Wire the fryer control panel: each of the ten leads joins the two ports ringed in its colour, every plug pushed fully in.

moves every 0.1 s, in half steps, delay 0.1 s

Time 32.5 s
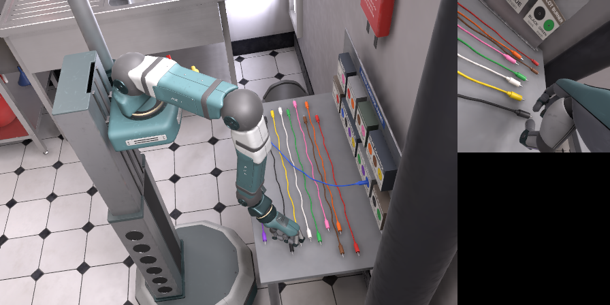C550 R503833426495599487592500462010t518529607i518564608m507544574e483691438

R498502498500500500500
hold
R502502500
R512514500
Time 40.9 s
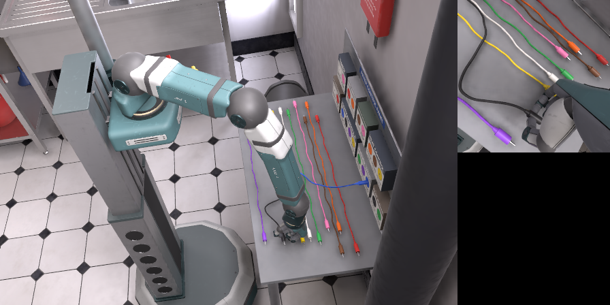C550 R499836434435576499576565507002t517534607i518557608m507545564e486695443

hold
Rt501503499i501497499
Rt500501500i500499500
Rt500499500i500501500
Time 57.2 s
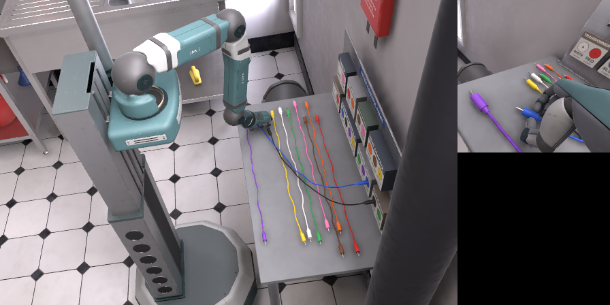C550 R487842562490596527593500536004t518533606i519560608m507544574e474705541

Rt500499500i500499499
Rt500502499i500497498m500500497
Rt500505497i501494496
Ri501494497m500500497
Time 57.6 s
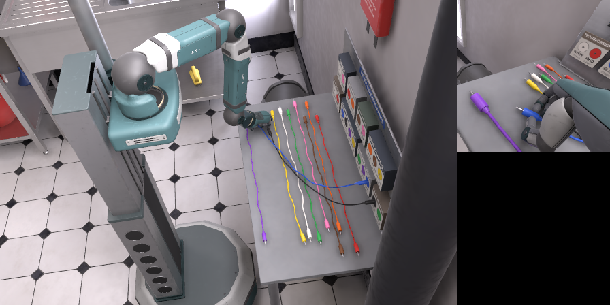C550 R487842562490596527593499536002t518534605i519558607m507544574e474705541

Rt500507498i501493498m500500497
Rm500500497
Rm500500497
Rm500500497
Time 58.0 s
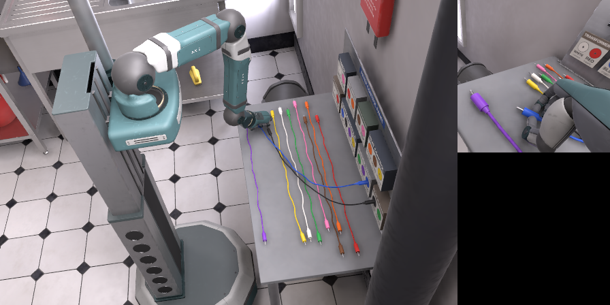C550 R487842562490596528593499536001t518535605i519557607m507544569e474705541

hold
R504486496500502502500i501493497m500500497
R510456490502506502500
R524436484506518508500t501505497i501494497m500500497
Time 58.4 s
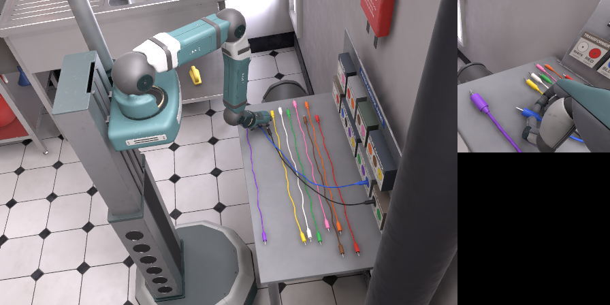C550 R487841562490596527594500535001t518535606i518557608m507544566e474704541

R542434480510534516500i501495497m500501498
R556442478512542522500
R560452480512546524500t500503499i501497498m500501499
R562458480514548524500t500502499
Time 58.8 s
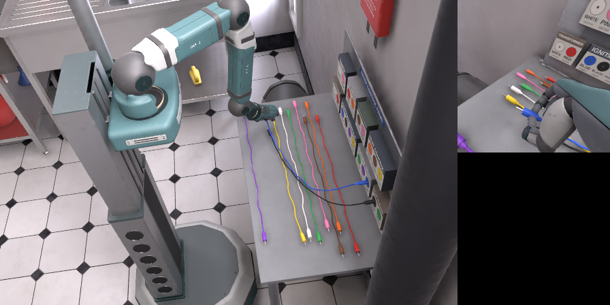C550 R495827558487592536599508514001t518535605i518557608m507545563e479690536

R562462478514548524500m500500501
R564462478514548522500
R564462478514550522500
R564462478514550520500t500503499
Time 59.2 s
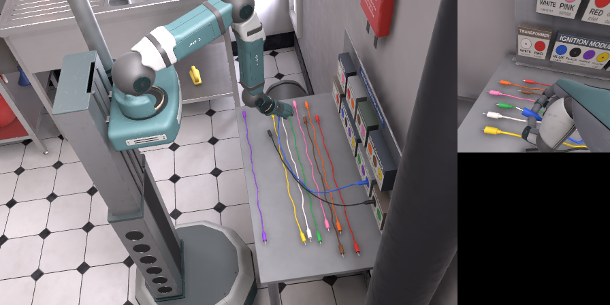C550 R510817555488584553593529476002t518535606i519558608m507545564e483677526

R564464478514548520500
R564466478514550520500i500496498
R564466480514550520500t500504498i500495497m500500499
R564470480514550518500t501505498i501494497
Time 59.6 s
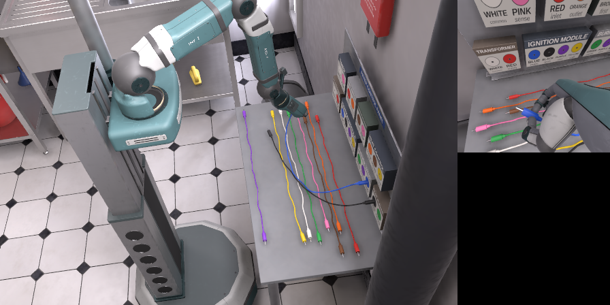C550 R524809551498576565572546448002t518534606i518558608m507545564e485671520

R564474480514550518500t501506497
R562480480512550518500t501507497i501493497
R560490482512550518500
R558506484512550518500t501508497i502492496
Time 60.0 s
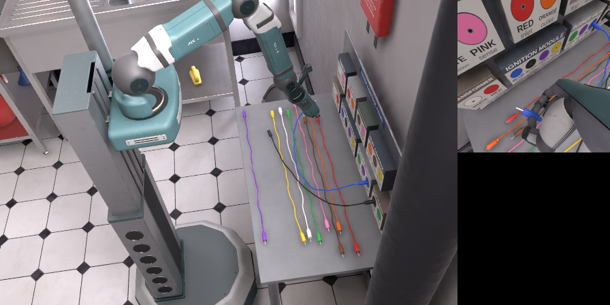C550 R537804548511570570545559433002t518535606i518557608m507545563e486669517

R558522486510550518500
R550538488508540514500
R538550492504524508500
R524544496502512502500
